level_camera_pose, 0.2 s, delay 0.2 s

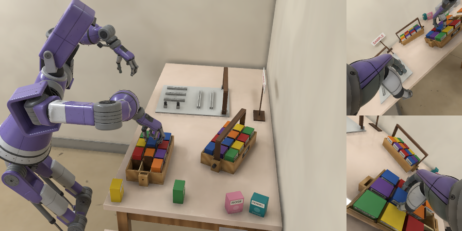R -90 968 1350, -2 100 -1, 99 2 -16, 35, tips 15 19 125, 23 70 125, 6 70 125, -10 43 55. L -244 841 1780, 0 100 0, -94 0 35, 54, tips 15 -12 124, 24 -81 125, 6 -81 125, -10 -40 66. Base. Camera 1064, 0 53 85, 100 0 0
R477742588498600499599502484035t500500500i500500500m500500500r500500500 L439710695500600500406500535054t500500500i500500500m500500500r500500500 B500500500

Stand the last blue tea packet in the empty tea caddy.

R477742588498600499599502484045t498490500i499504500m500503500
